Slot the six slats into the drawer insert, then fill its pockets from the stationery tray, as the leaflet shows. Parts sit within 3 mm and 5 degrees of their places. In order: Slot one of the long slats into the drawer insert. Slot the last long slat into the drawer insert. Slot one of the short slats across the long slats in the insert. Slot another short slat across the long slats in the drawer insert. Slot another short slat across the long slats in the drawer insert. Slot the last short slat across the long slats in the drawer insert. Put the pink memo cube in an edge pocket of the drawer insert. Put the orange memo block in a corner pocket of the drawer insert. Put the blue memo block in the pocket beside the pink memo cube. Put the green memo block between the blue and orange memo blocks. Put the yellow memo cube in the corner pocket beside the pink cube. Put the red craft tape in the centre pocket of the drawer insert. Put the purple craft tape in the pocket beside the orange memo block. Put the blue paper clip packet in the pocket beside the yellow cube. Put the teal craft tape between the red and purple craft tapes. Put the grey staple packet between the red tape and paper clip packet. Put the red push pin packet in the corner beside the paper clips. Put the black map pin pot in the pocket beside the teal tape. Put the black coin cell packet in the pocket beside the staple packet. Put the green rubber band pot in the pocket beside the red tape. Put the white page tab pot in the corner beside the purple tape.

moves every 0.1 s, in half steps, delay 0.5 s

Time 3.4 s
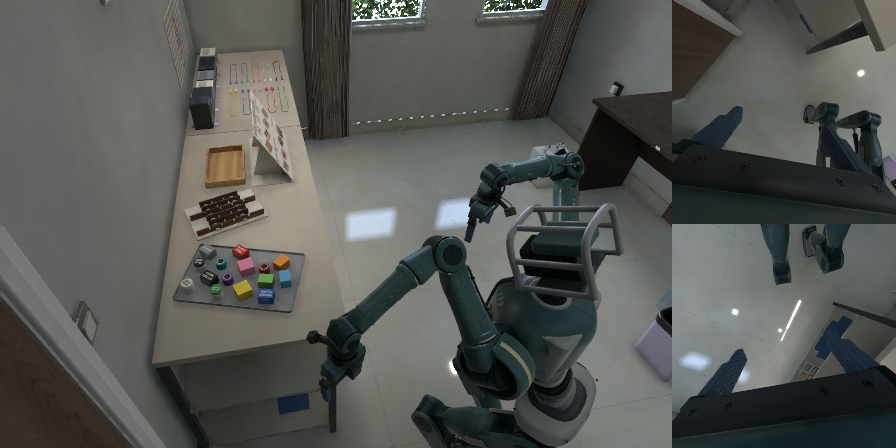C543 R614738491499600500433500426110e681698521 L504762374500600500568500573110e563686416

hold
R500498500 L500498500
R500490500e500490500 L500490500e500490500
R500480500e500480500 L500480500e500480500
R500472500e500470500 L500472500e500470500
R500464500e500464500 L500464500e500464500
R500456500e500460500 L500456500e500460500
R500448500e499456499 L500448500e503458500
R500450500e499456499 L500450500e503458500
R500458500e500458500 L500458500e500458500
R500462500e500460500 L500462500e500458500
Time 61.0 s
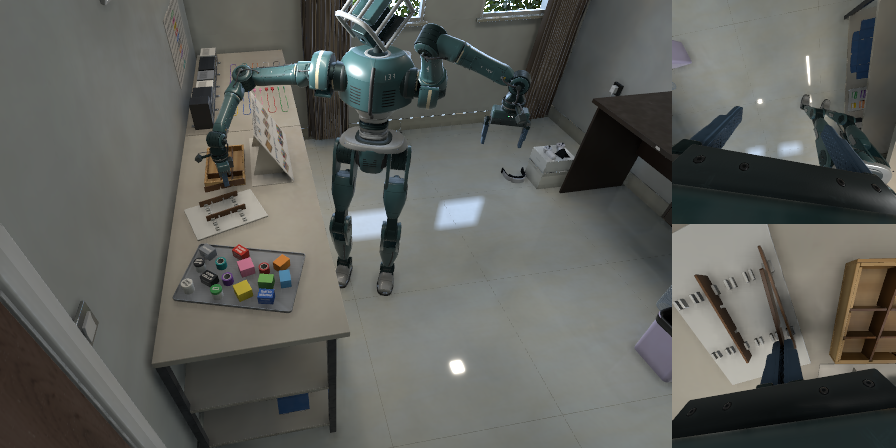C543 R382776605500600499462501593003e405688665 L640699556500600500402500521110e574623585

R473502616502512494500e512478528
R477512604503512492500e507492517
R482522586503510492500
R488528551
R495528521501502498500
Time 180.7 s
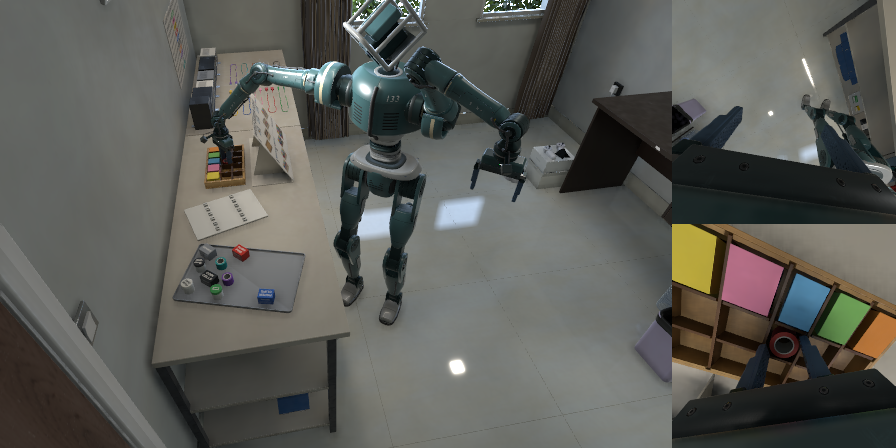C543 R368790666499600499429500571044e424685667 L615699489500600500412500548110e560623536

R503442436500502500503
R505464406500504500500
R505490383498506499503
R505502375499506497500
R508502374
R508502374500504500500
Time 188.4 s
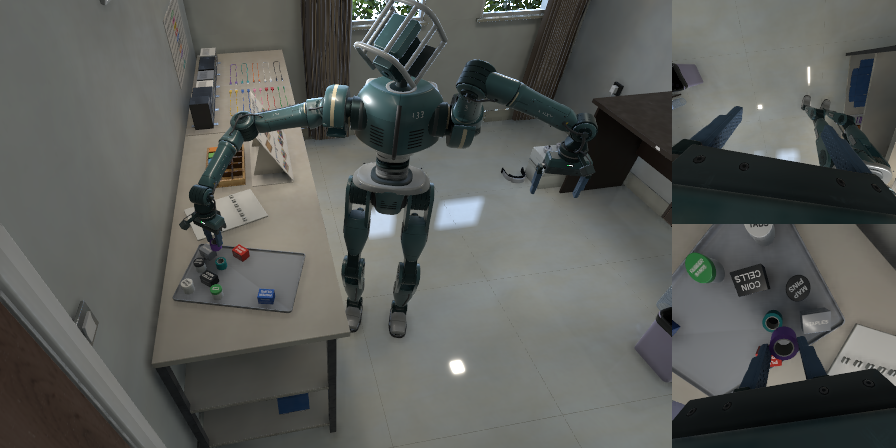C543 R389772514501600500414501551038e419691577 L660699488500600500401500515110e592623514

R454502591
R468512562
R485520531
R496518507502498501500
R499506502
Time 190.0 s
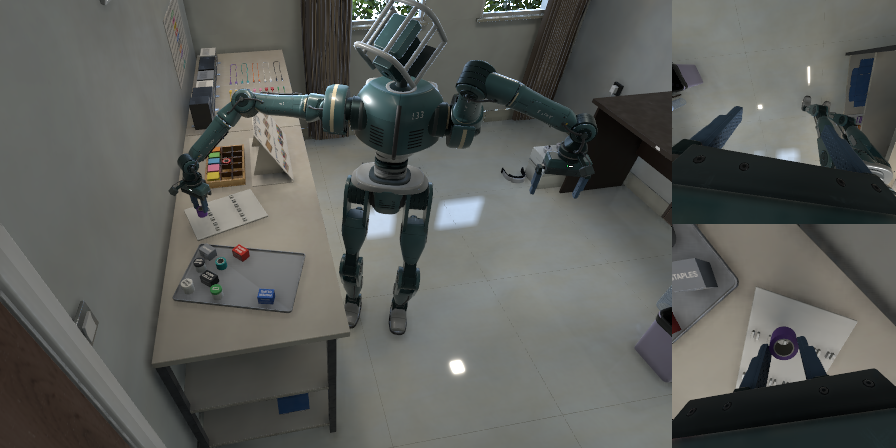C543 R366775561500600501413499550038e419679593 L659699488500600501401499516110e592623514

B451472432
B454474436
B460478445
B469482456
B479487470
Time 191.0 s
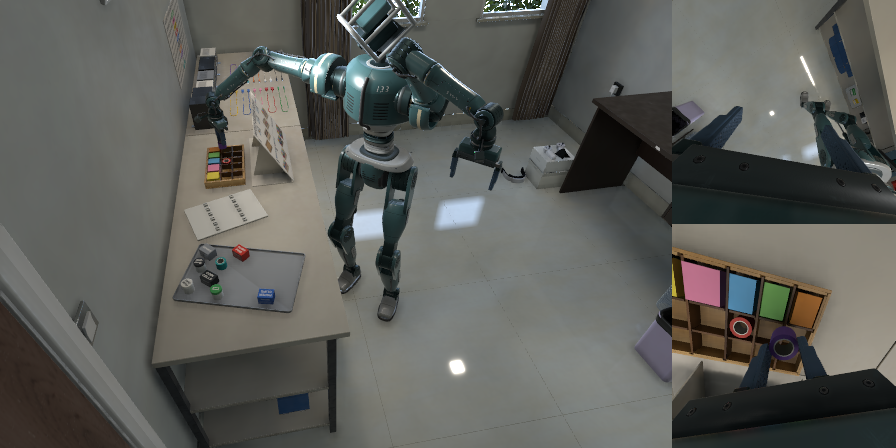C543 R362775687500600500441500580038e423679693 L601699503500600500416500554110e550623552

hold
hold
hold
hold
hold
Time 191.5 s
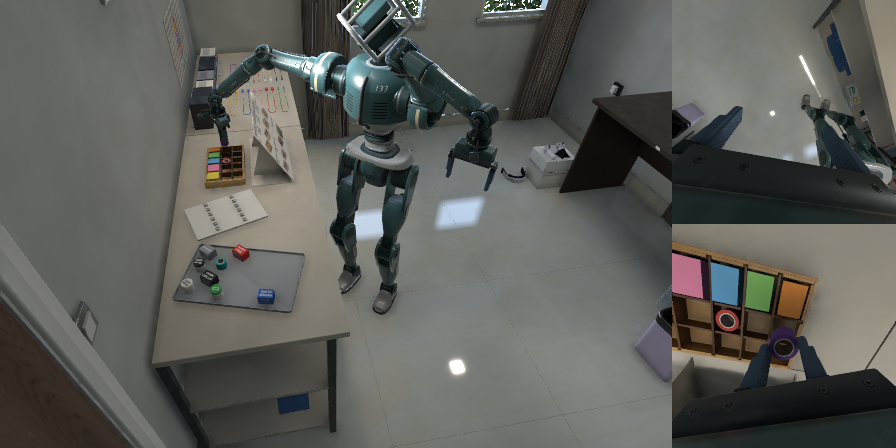C543 R362775690500600500442500581038e425679698 L599699503500600501417500555110e548623554

hold
hold
hold
R504518501
R506536501498502501500
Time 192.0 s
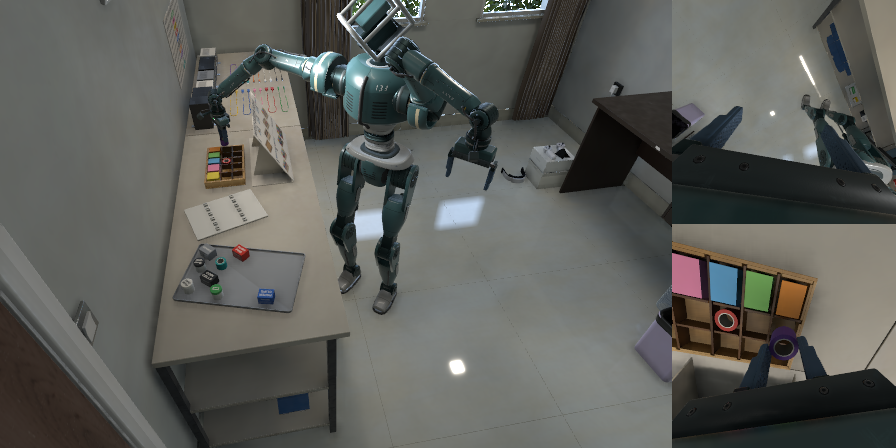C543 R362775691500600500442500581038e425679698 L599699503500600500417500555110e548623555

R506550501
R502552500
R500544500
R500528500
R500512500
R500504500
R500500500
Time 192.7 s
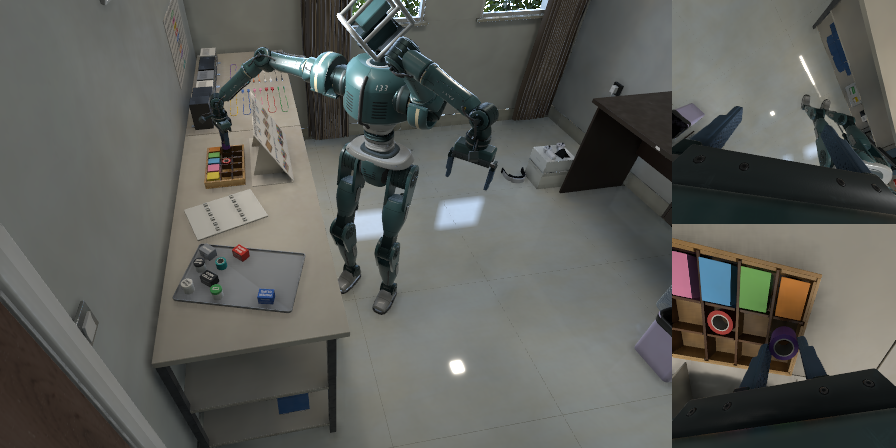C543 R363782691499600499442500582038e424683697 L599699503500600500417500555110e548623555

hold
hold
hold
hold
R500502500
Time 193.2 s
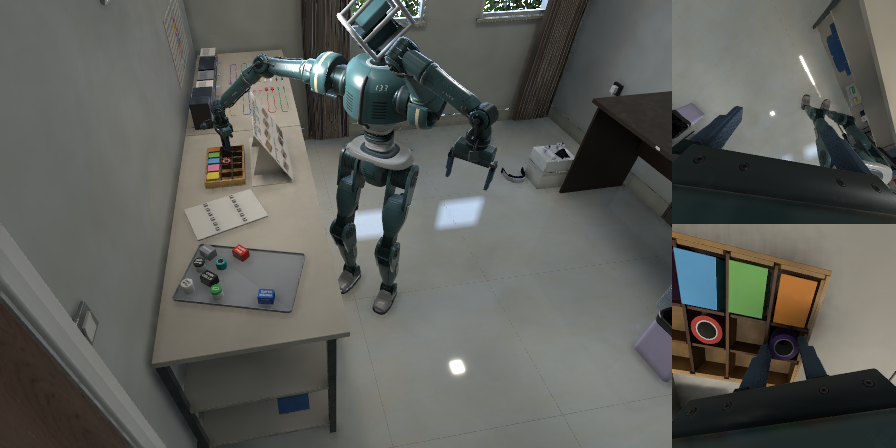C543 R363789691499600499442500582038e422688694 L599699503500600500417500555110e548623555

R498502500
R498502500
R500502500500500500510
R500500500500500500507
hold
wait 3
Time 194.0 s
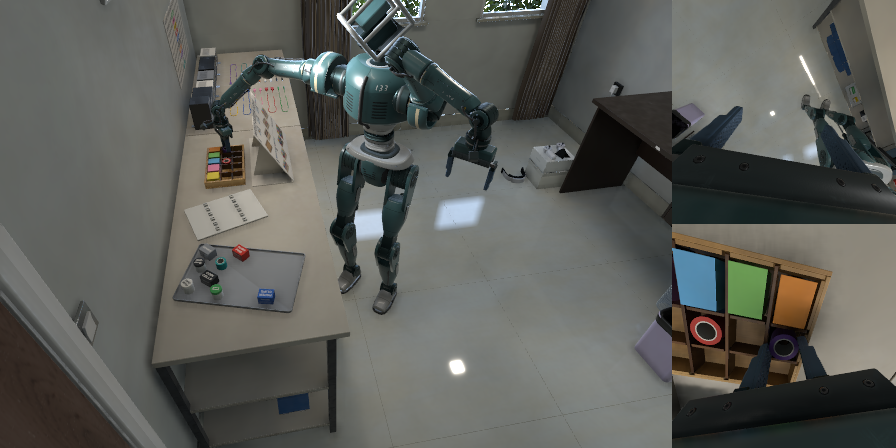C543 R363789691499600499442500582038e422688694 L599699503500600500417500555110e548623555

hold
R500480500
R501458494
R509442473500496500500
R520440445500492500503
R532462415500488500500
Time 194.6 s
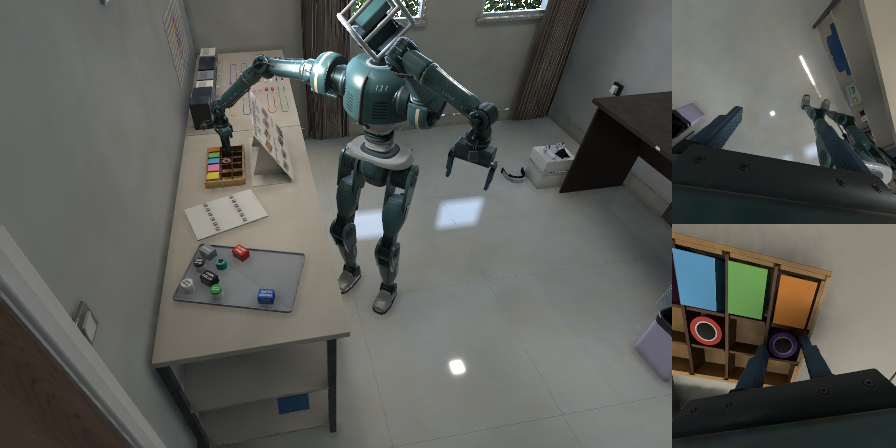C543 R363789691499600499442500582045e422688694 L599699503500600500417500555110e548623555

R540488393499486498500
R542504383499484498500
R544506385500484500504
R546504384498482500500
R546500386498482500500
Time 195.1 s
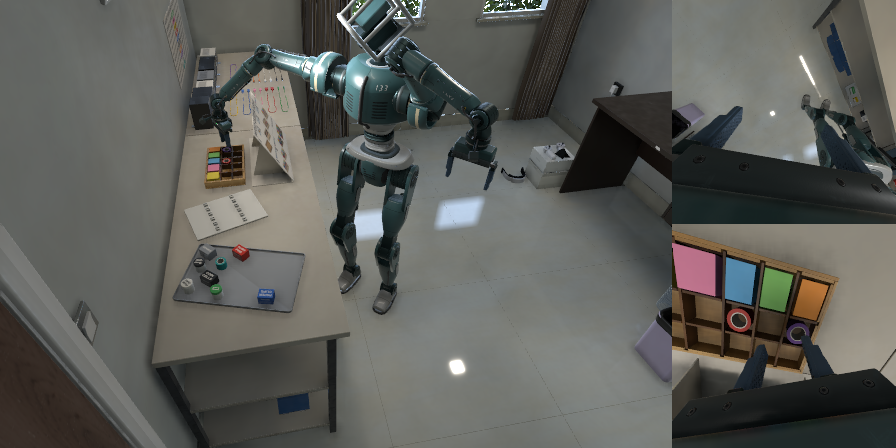C543 R366777683499600500439500579048e425679699 L599699503500600500417500555110e548623555

R543502387500484500500
R546502384500484500505
R548502386498484500500
R547502388498482500500
R548500386500482500500e481544437
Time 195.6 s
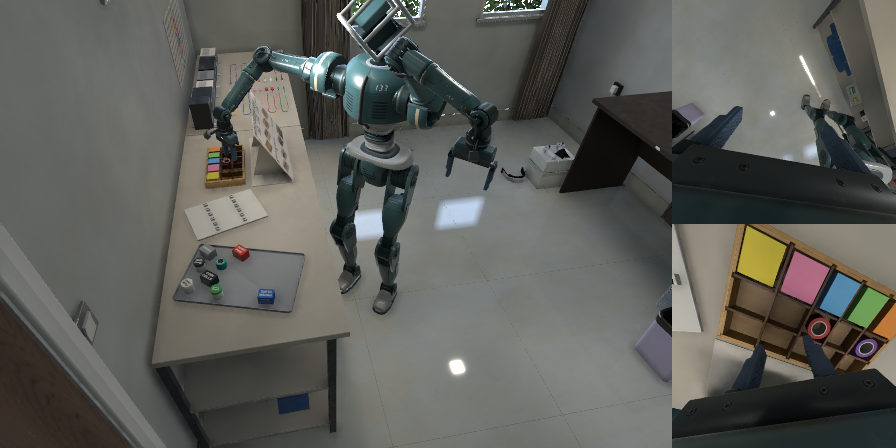C543 R378777651500600499427500569052e423681697 L599699503500600500417500555110e548623555

R547500388500484500504e483544430
R547500388500482500500
R549502389500482498500
R548500386500482500500
R550500387500480500504
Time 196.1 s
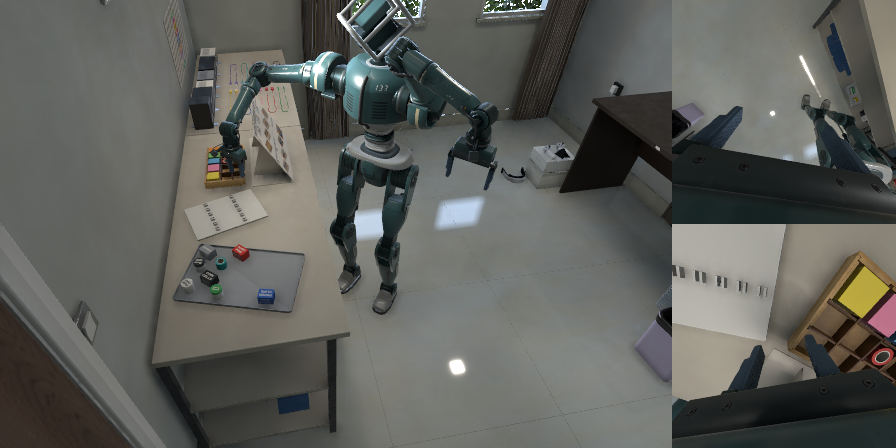C543 R391777620500600499417500556057e419693686 L599699503500600500417500555110e548623555

R549500389500480500500
R547500388498480500500
R549500391498480500500
R549500389500480502500
R549500389500480502500
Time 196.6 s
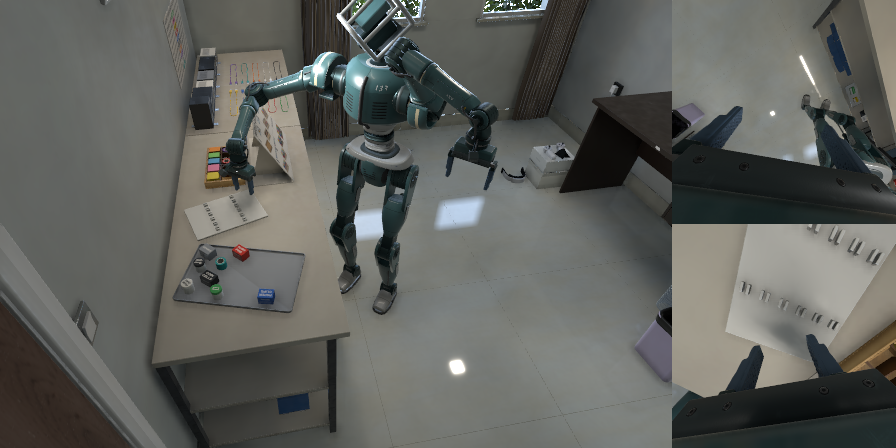C543 R404777589500600500409500541065e416705664 L599699503500600500417500555110e548623555

R549500391500478502500
R545502396500480500500
R539506413500484500500
R524516446500490502500
R510524476500494502500
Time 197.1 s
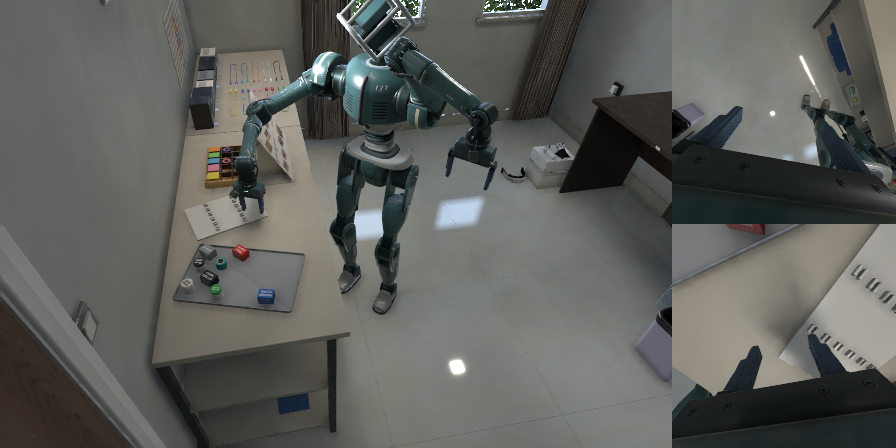C543 R418778558501600500403501523065e421712636 L599699503500600500417500555110e548623555

R501518494
hold
hold
hold
B501501500
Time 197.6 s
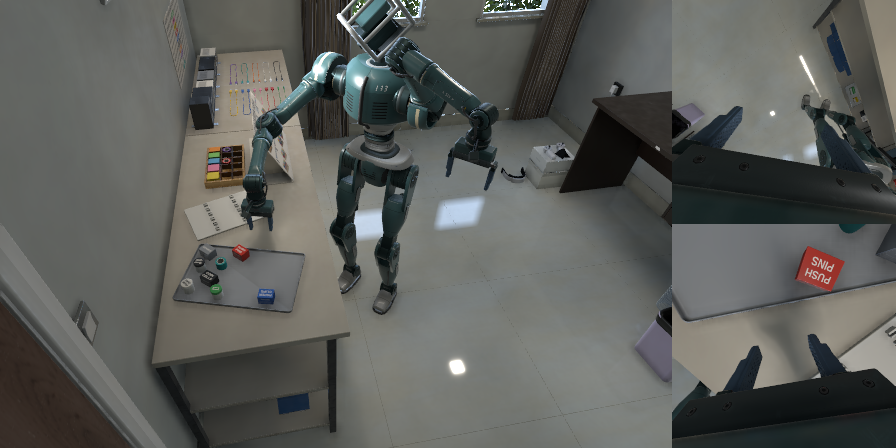C543 R428780536500600501400500508065e434712610 L599699503500600500417500555110e548623555

B503503500
B508508500
R500500498 B514514500
B521519500
B525523499
B529527499
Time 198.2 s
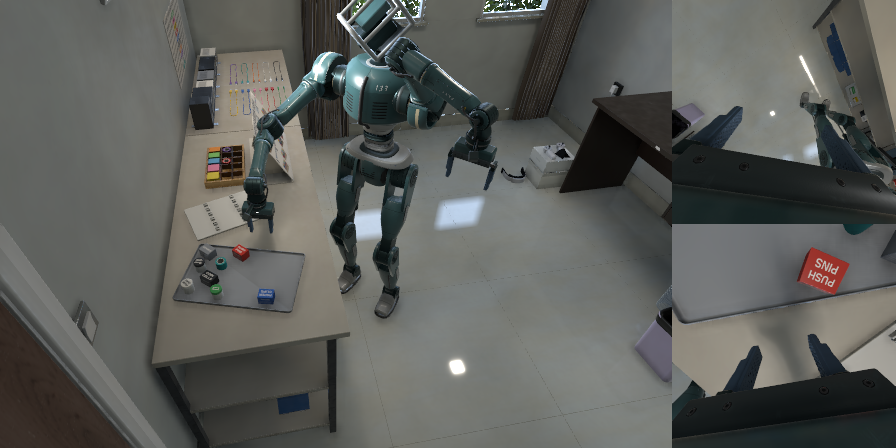C543 R428782536500600500400500508065e436713609 L599699503500600500417500555110e548623554

B533531499
B536534499
B536535499
B537536499
B537535500
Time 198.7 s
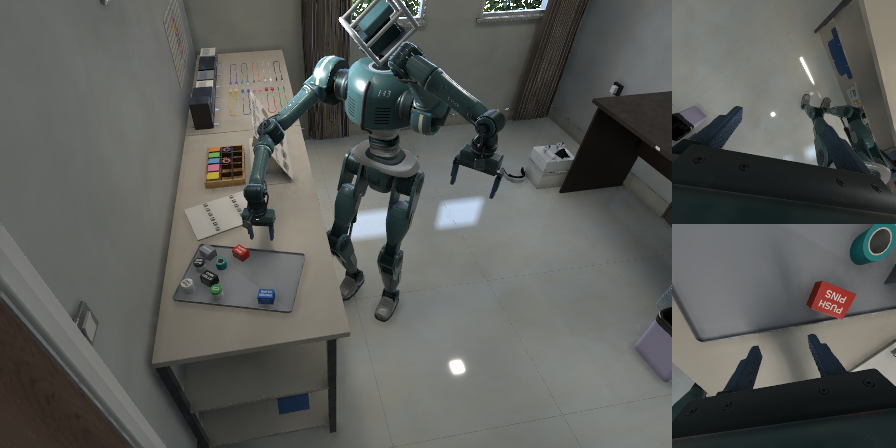C543 R429782524500600500400500508065e438713598 L601699491500600500417500555110e550623543

B535533500
B533531499
B530528499
B526525499
B521520500
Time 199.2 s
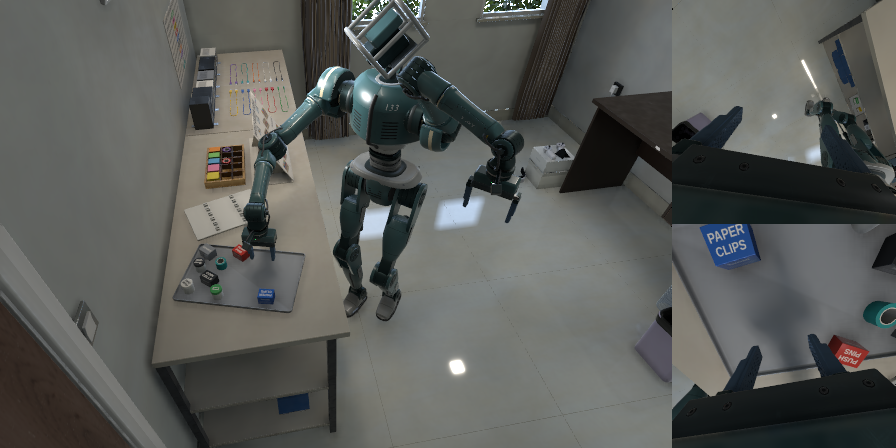C543 R434782498500600500400500508065e442713572 L605699465500600500417500556110e555623516

B515515500
B510510500
hold
hold
hold
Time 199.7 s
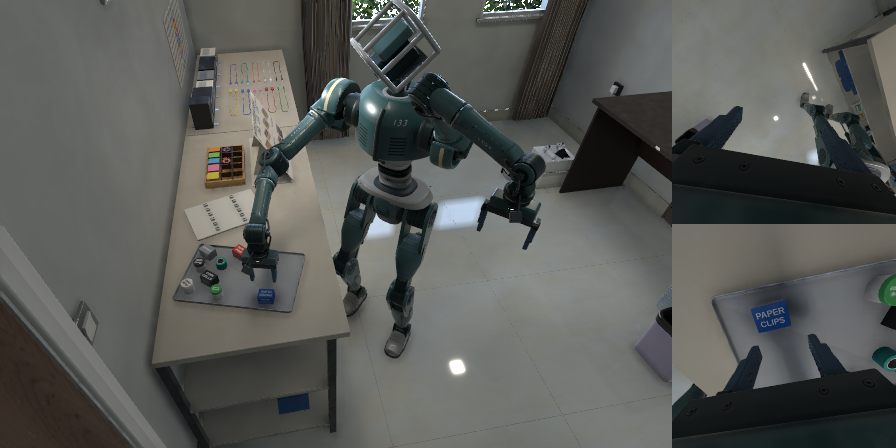C543 R437782475500600500400500509065e446713548 L609699440500600501417500556110e558623493

hold
hold
hold
hold
hold
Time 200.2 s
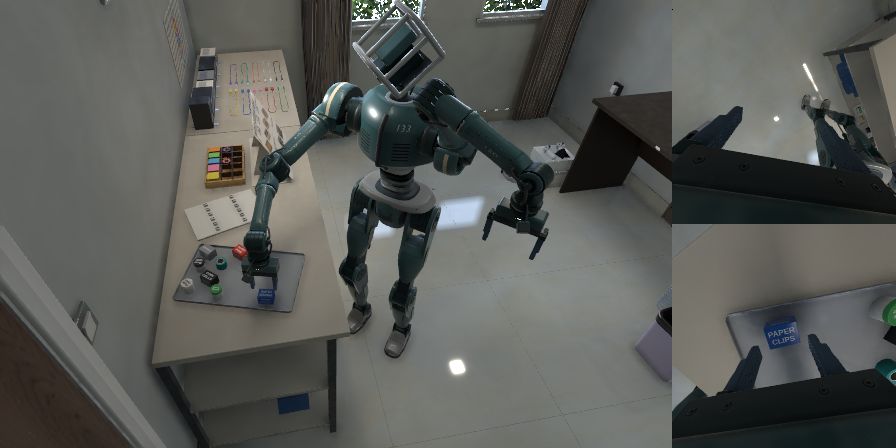C543 R439782468500600500400500509065e447713542 L610699434500600501417500556110e560623486

hold
hold
R501510496
R503522495500498502500
R503534495
R503538497
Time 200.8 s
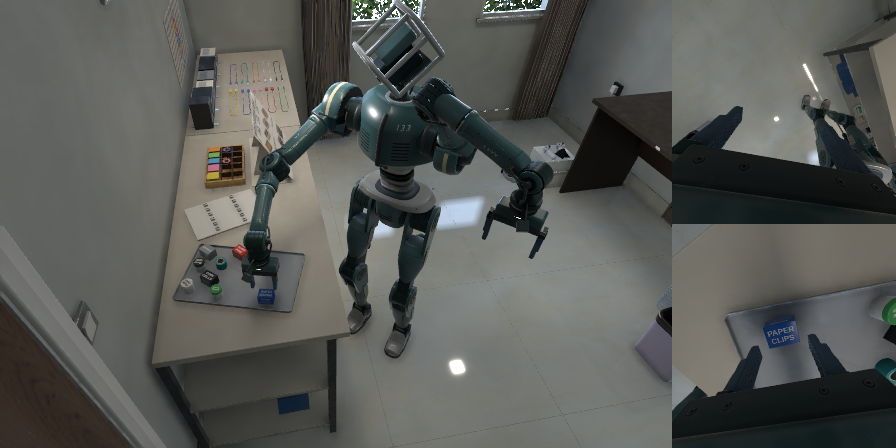C543 R439781469500600500400500509065e447713542 L610699434500600500417500556110e559623486

R502530499
R500520500
hold
hold
hold
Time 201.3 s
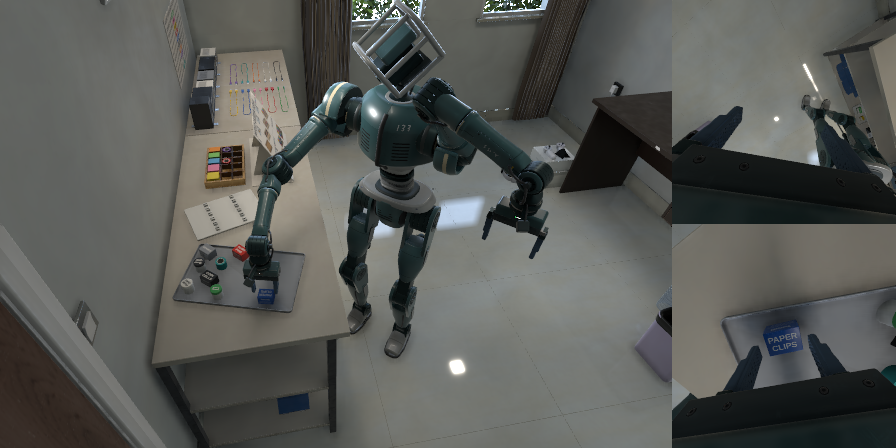C543 R439787468499600500400499508065e449714540 L610699434500600500417500556110e560623486

R500500502500500500460
R500500500500500500460
R500500500500500500460
R500500500500500500460
R500500500500500500490
R500500500500500500490
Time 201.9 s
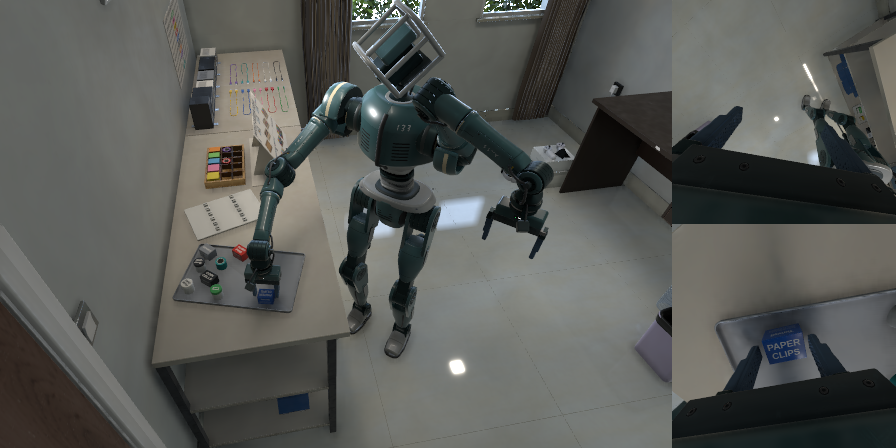C543 R439791467499600500400499508065e452716539 L610699434500600500417500556110e559623486

R500500500500500500490
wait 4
R500480500
R500458500
R498436500
R497424503
R489422528500506498500
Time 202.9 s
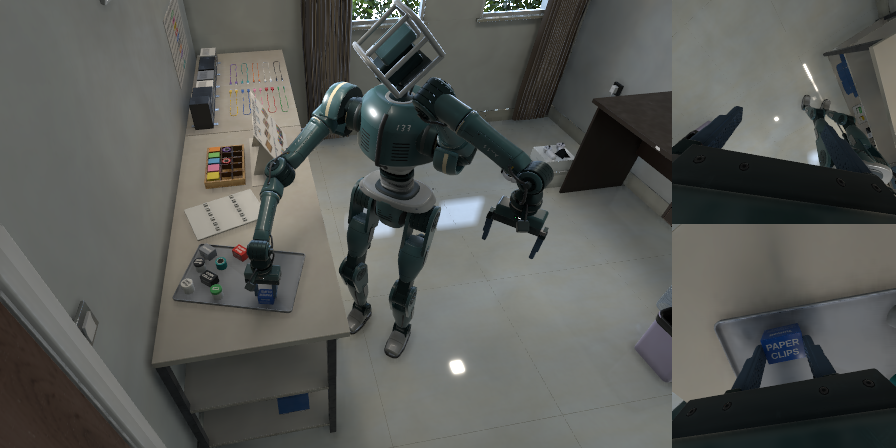C543 R439791468499600500400499508051e452716539 L610699434500600500417500556110e560623486

R477432558500514498500
R466460588500520500500
R459488607500524500500
R455502616502526499500
R455502616502526499500
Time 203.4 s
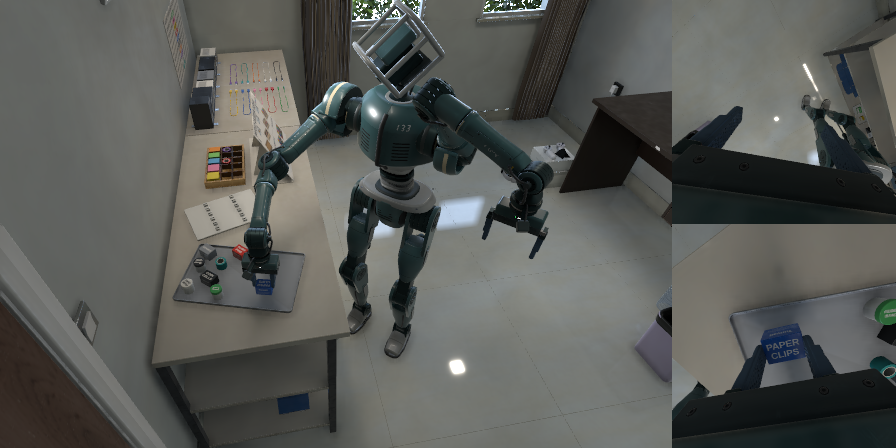C543 R439776468499600500400499508051e446711542 L610699434500600500417500556110e560623486

R455502616500526498500
R455504616500526498500
R456502613502526499500
R455502615502526499500
R455502616500526500500
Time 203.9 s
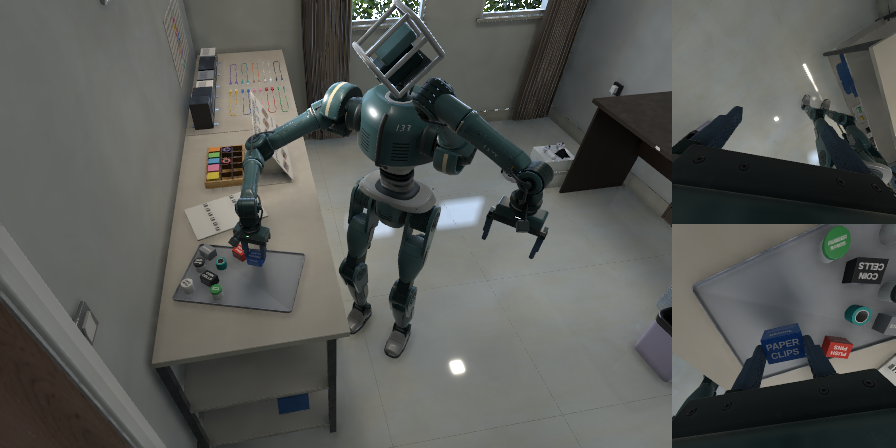C543 R428768495499600500404499528051e432709566 L610699434500600500417500556110e560623486

R455500615500526500500
R456500613500526500500
R453500614500526500500
R455502615502524500500
R455502616502524500500
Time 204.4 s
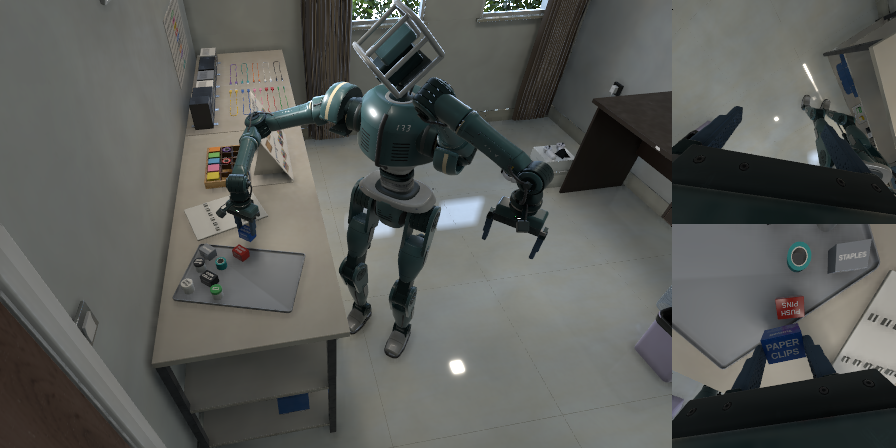C543 R416769526499600500414499551051e427703596 L610699434500600501417500556110e560623486

R455500616500526500500
R453500614500526500500
R456500613502526500500
R453500616502526500500
R455500615500526500500
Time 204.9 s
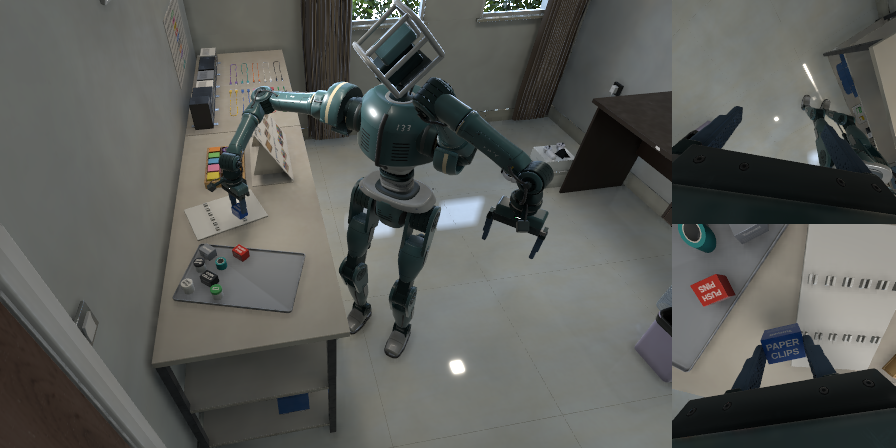C543 R404769558499600501429499570051e431690620 L610699434500600500417500556110e560623486

R455500615500526500500
R455500615502526500500
R455500616502526500500
R453500614500526500500
R456502611500524500500
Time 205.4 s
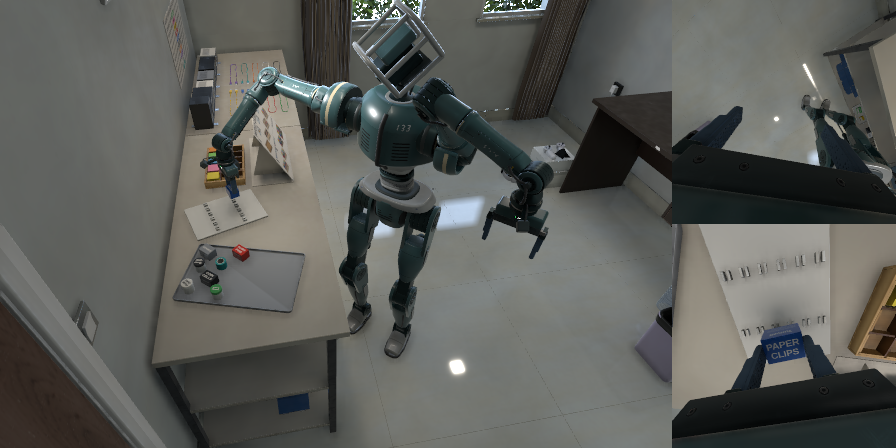C543 R391769589499600501448499586051e438676632 L610699434500600500417500556110e560623486

R460514601500522500500
R467524584500518502500
R482530549501510502500
R494530517502504500500
R499520504
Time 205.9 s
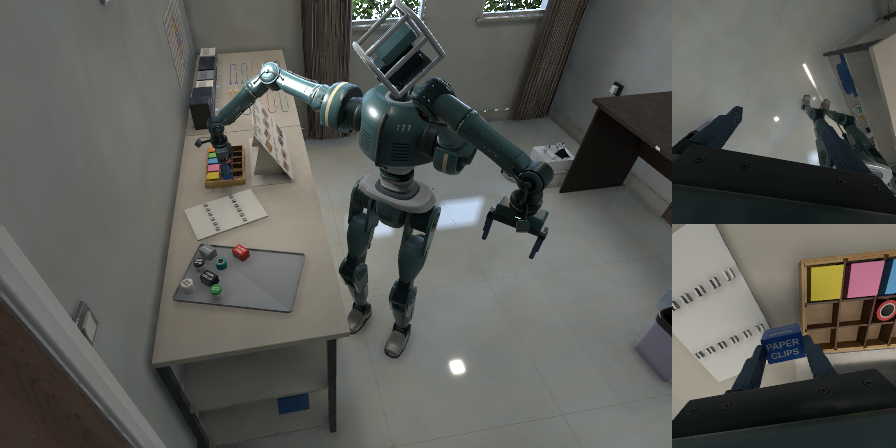C543 R378770620500600500471500596051e440673634 L610699434500600500417500556110e560623486

hold
hold
hold
hold
R502516500
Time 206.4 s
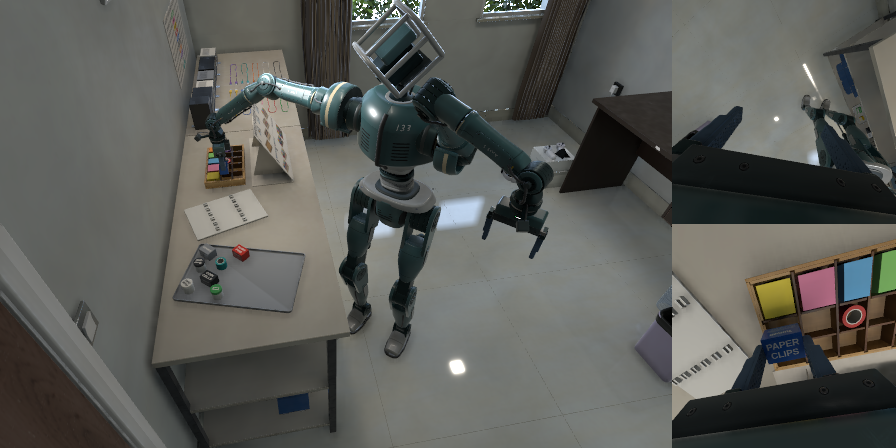C543 R373776635500600500482500598051e436681630 L610699434500600500417500556110e560623486

R504534501500500502500
R502546500
R500546502
R500538500
R500526500
R500512500
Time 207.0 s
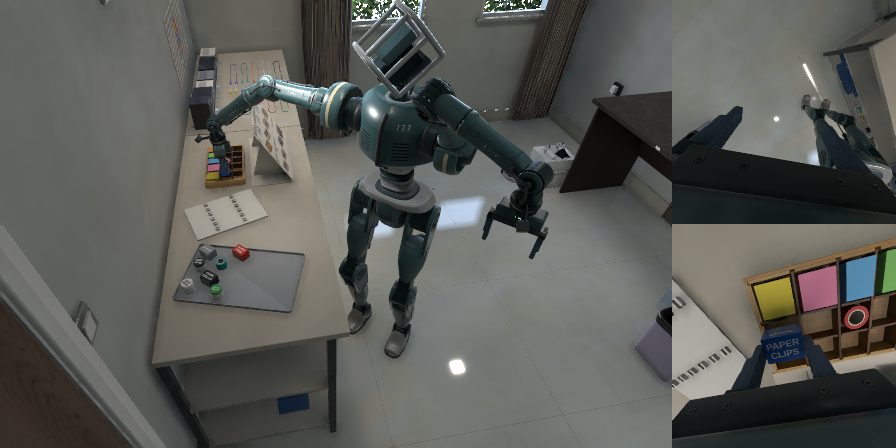C543 R373779635499600500482500598051e436683630 L610699434500600500417500556110e560623486

hold
R500500500
hold
hold
hold
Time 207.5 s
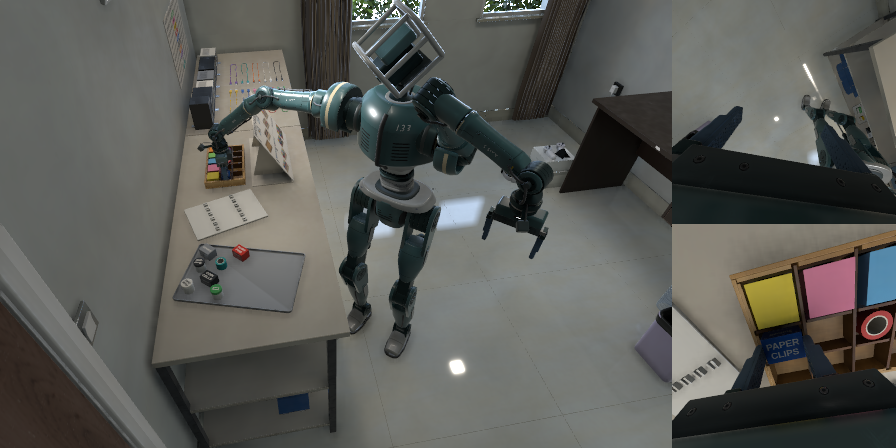C543 R373789635499600499482500598051e434691626 L610699434500600500417500556110e560623486

hold
R500500500
R498502500
hold
R500502500500500500510
R500502500500500500507
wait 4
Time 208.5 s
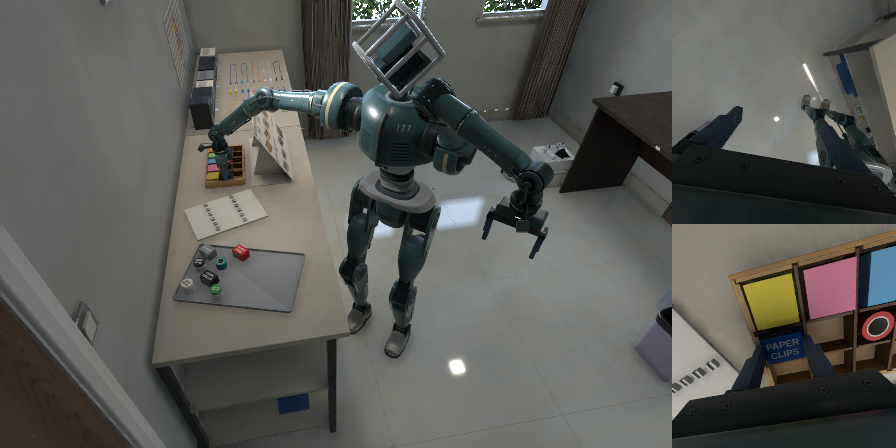C543 R373789636499600499482500598051e434692625 L610699434500600500417500556110e560623486

R500480498
R501456494
R502432476
R508428444
R514454411
R518488387498500500497
R519502375498498500500
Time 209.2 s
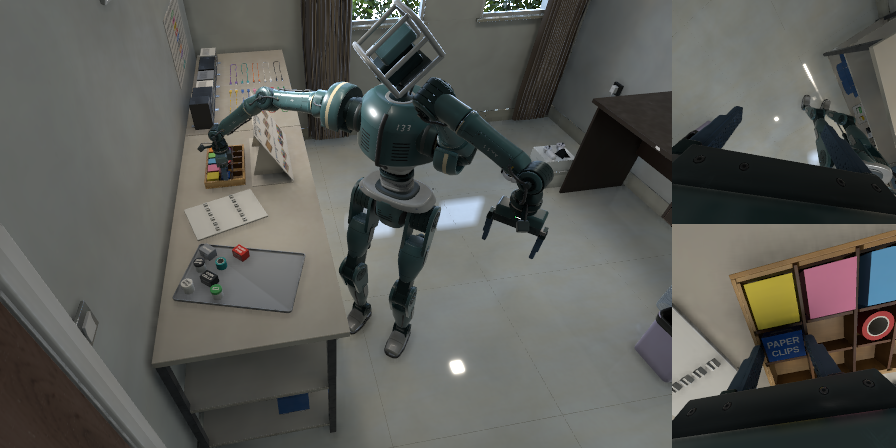C543 R373788635499600499482501598058e434690626 L610699434500600500417500556110e560623486

R519502373
R519502373
R520502371500498500500
R520502371
R519502373e477540453
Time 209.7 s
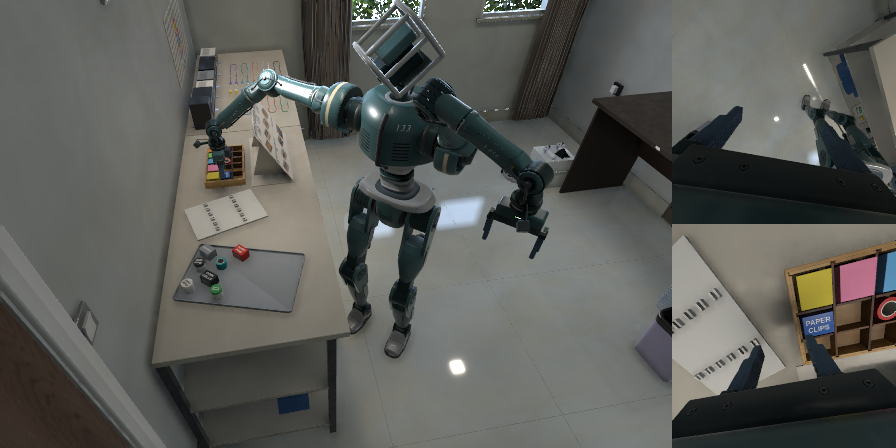C543 R376775617499600500482500598058e437678631 L610699434500600500417500556110e560623486

R519502373498498500500
R519502373498498501497
R521504373500498500500
R519502375
R519502375500498500500
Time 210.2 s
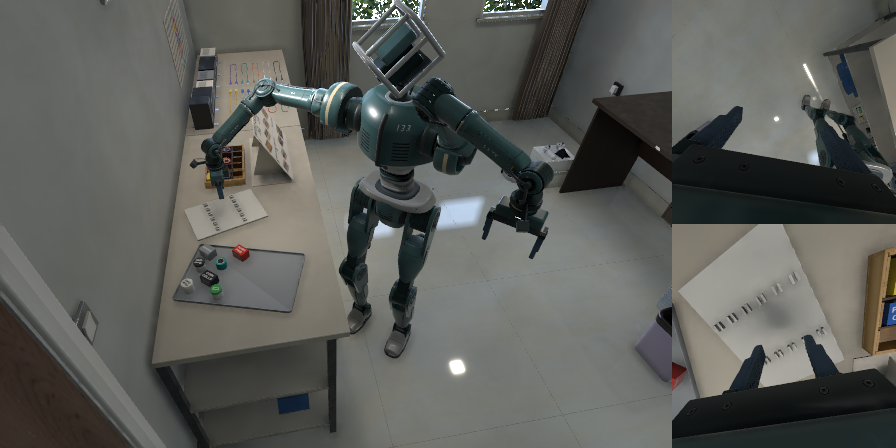C543 R381775582499600500480500598055e433686625 L610699434500600500417500556110e559623486

R519502373
R519500375
R518502377500498502500
R518512387
R516522403500498500500
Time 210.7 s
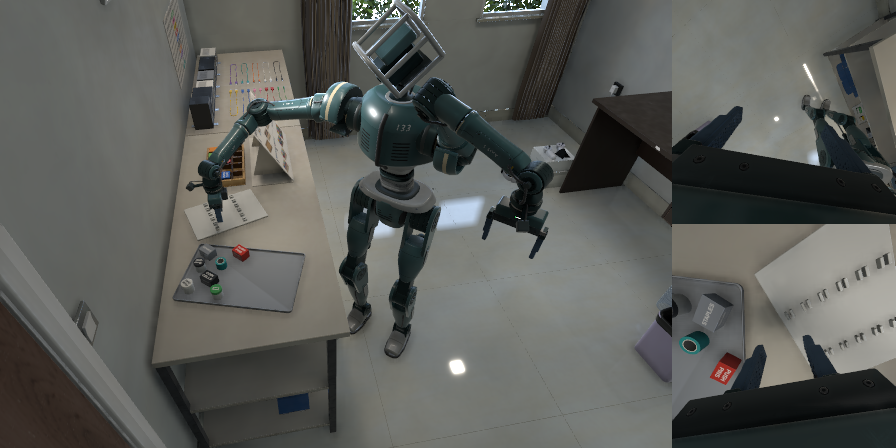C543 R386776548499600500479500598052e428698606 L610699434500600500417500556110e559623486

R508528442
R503530478
R500520498
hold
hold
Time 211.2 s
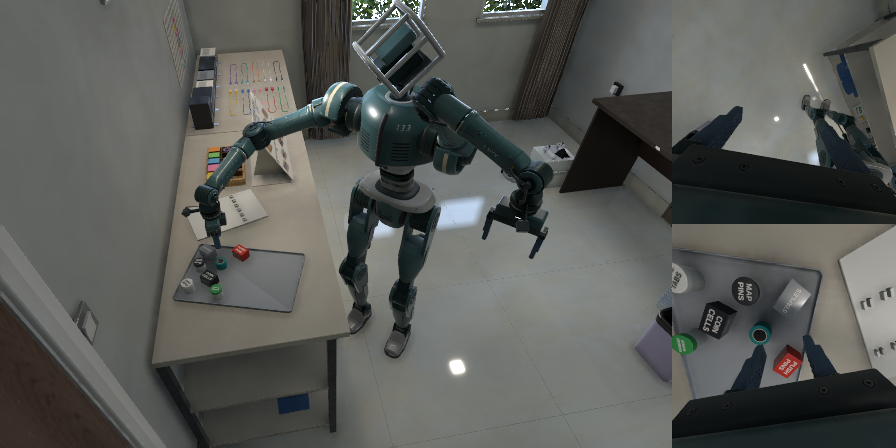C543 R392777514499600500477500597052e428706578 L610699434500600500417500556110e559623486

hold
hold
R500522498500500498500
R501542496499502496500
R501544496
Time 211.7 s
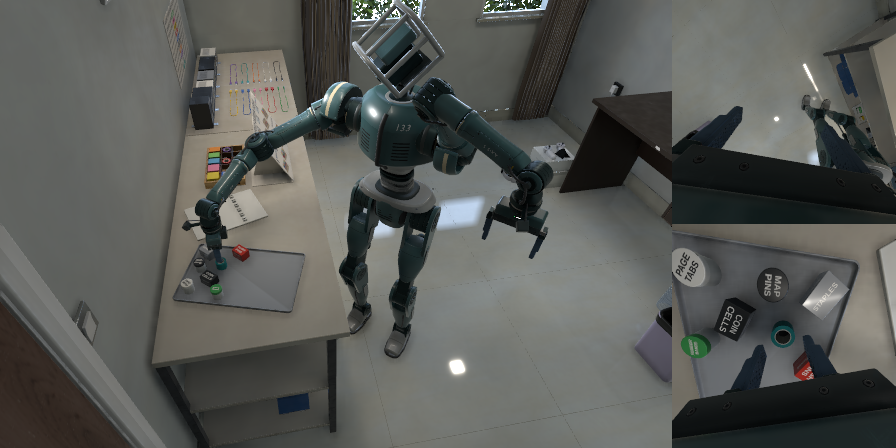C543 R393782506499600500477500597052e431708568 L610699434500600500417500556110e559623486

R500532498
R500516498
hold
R500500500
R500500500500500500460
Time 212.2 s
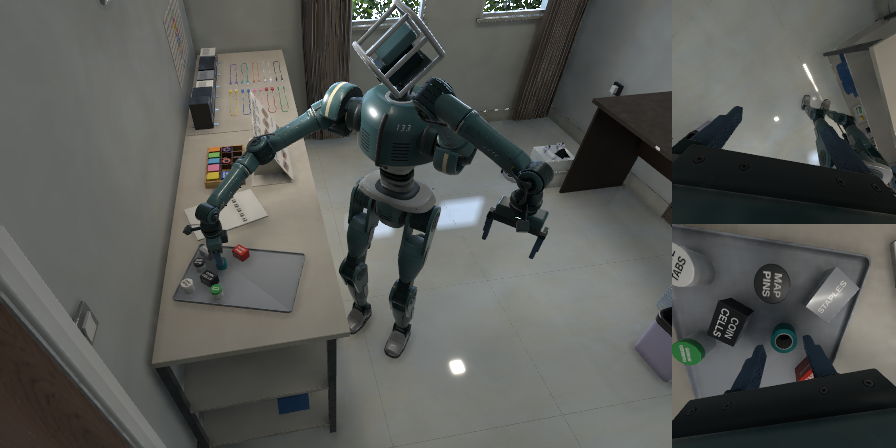C543 R393788506501600499478501598052e433710566 L610699434500600500417500556110e560623486

R500500500500500500460
R500500500500500500460
R500500500500500500461
hold
hold
R500480500
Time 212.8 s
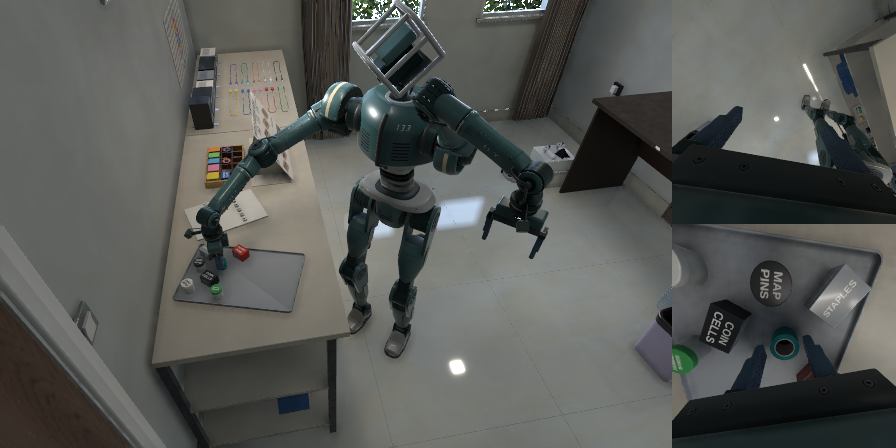C543 R393791506501600499478501598048e434712563 L610699434500600500417500556110e560623486

R500456500
R500434500
R499424506500498500500
R493428537500494498500
R488442573500488498500
R485468601500484498500
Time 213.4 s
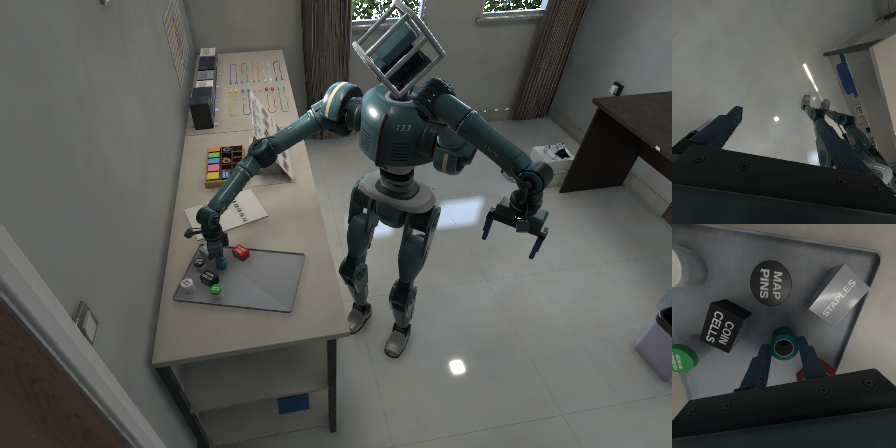C543 R393790505501600499478501597038e434712564 L610699434500600500417500556110e560623486

R481492619500482498500
R480502621500482498500
R479502625500480498500
R482500623500480500500
R482500623500480500500
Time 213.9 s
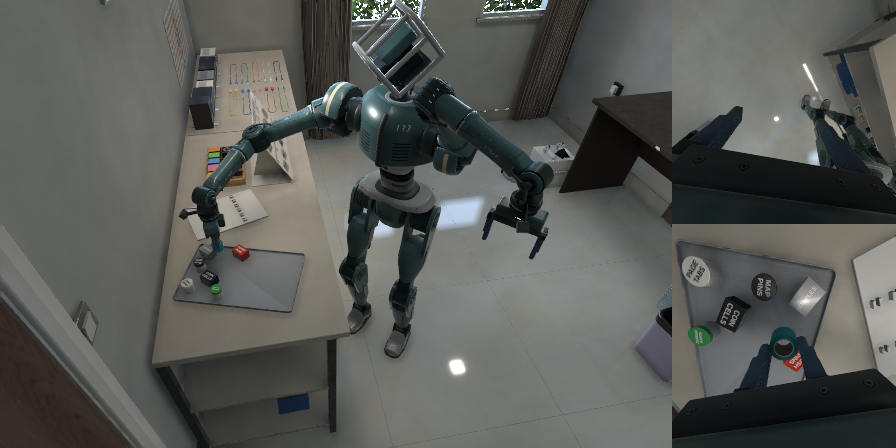C543 R392772513501600499473501596038e427704578 L610699434500600501417500556110e560623486

R480502621500480498500
R480502623500482498500
R480500623500482500500
R480500623500480500500
R480500623500480498500
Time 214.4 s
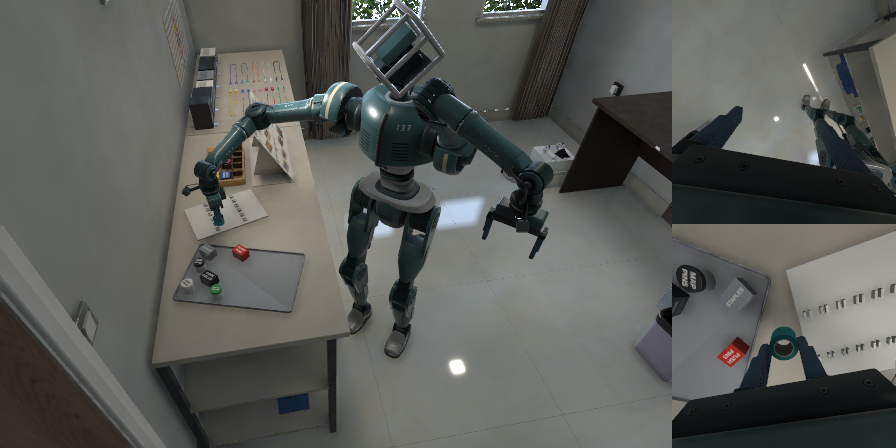C543 R386771547501600499456501590038e427697606 L610699434500600500417500556110e560623486

R480502623500482498500
R480502621500482500500
R480500621501480502500
R482500615501480502500
R483506601501484502500
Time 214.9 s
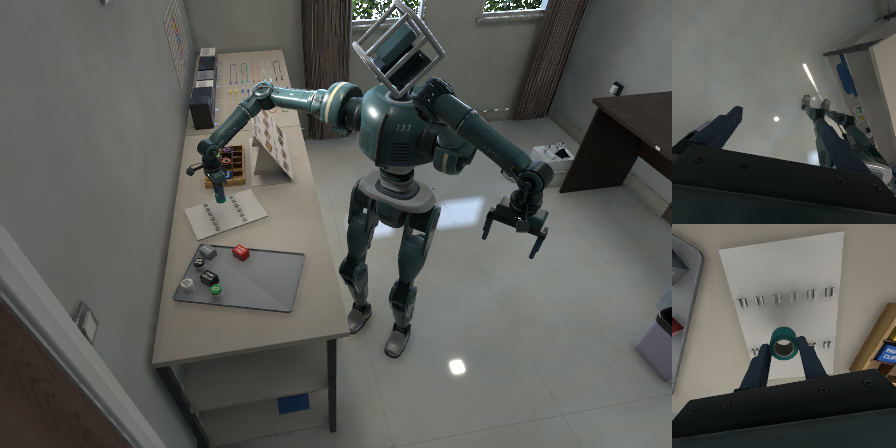C543 R381771580501600499440501580038e433686624 L610699434500600500417500556110e560623486

R488516563501490502500
R496524526
R500518506
R500506502
R500500500500498500500
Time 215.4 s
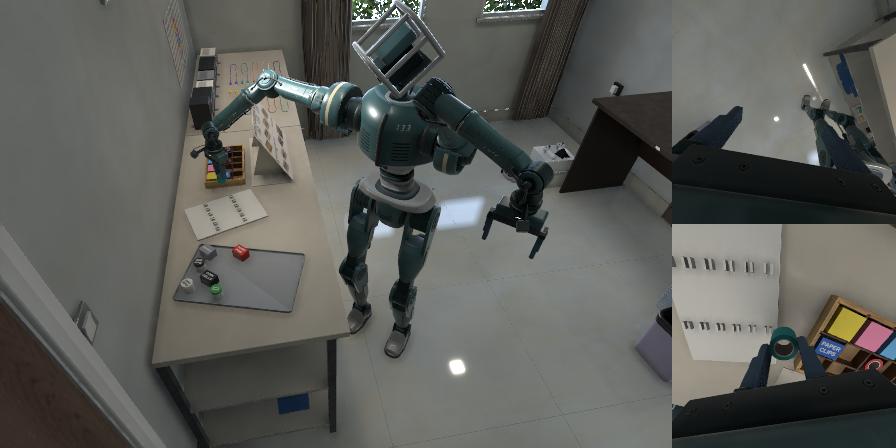C543 R376771613501600500427501568038e437678631 L610699434500600500417500556110e560623486

hold
hold
B499499500
B496496500
B490491500
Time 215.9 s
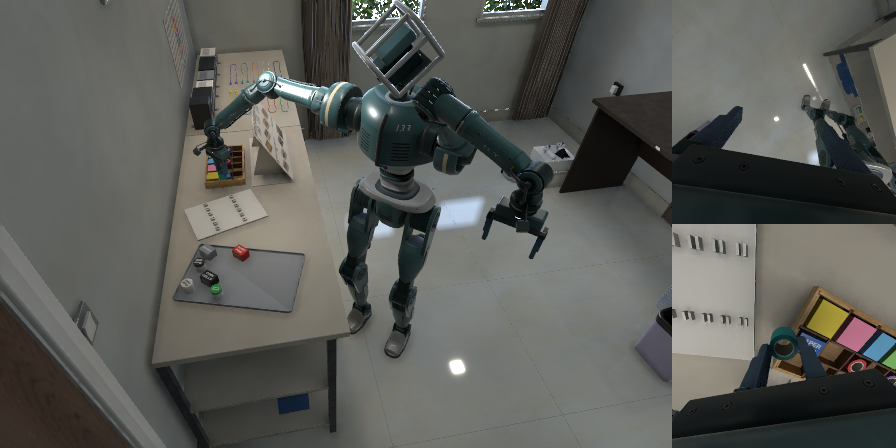C543 R374775622500600501424499565038e437680631 L610699434500600500417500556110e560623486

B482484500
B475478500
B469473500
B465470500
B463467501
